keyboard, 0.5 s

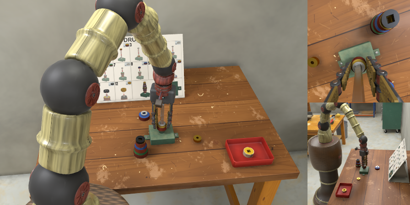R 41 899 955, 0 100 0, -99 0 16, 38. Camera 1783, 1 64 77, 100 -1 0

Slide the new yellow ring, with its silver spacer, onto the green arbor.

> f3 z16
